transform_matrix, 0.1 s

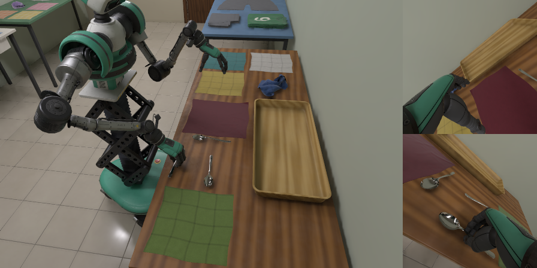R 385 -315 801, 0 1 -100, 100 2 0, 4, tips 15 37 124, 21 57 125, 4 57 125, -12 57 122, -28 59 109. L 490 83 1035, 0 0 -100, -100 0 0, 96, tips 15 12 123, 21 -106 124, 4 -106 125, -13 -107 122, -28 -104 102. Base. Camera 669 -1104 1680, -15 73 -66, 98 18 -3
right matrix: -0.020 1.000 0.003 0.385 1.000 0.020 0.009 -0.315 0.009 0.003 -1.000 0.801; gripper: 0.004; thumb: 0.015 0.037 0.124; index: 0.021 0.057 0.125; middle: 0.004 0.057 0.125; ring: -0.012 0.057 0.122; little: -0.028 0.059 0.109
left matrix: 0.000 -1.000 -0.003 0.490 -1.000 0.000 0.001 0.083 -0.001 0.003 -1.000 1.035; gripper: 0.096; thumb: 0.015 0.012 0.123; index: 0.021 -0.106 0.124; middle: 0.004 -0.106 0.125; ring: -0.013 -0.107 0.122; little: -0.028 -0.104 0.102
base: 0.000 0.000 0.000

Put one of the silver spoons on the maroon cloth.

right matrix: -0.020 1.000 0.003 0.385 1.000 0.020 0.009 -0.314 0.009 0.003 -1.000 0.801; gripper: 0.010; thumb: 0.015 0.034 0.124; index: 0.021 0.060 0.125; middle: 0.004 0.059 0.125; ring: -0.012 0.060 0.122; little: -0.028 0.062 0.109
